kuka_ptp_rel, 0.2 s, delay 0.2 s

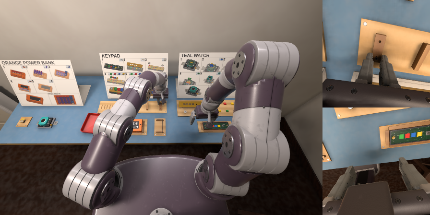R joints 9 10 32 119 0 19 -9, 339 -234 143, 0 0 -100, 0 -100 0, 94. L joints -24 71 9 52 0 48 21, 554 -32 28, 0 0 -100, 5 100 0, 18. Torso joints 717. Base. Camera 13 -5 800, 54 -3 -84, -6 -100 0

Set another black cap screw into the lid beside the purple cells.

L: GRIP(0.0)
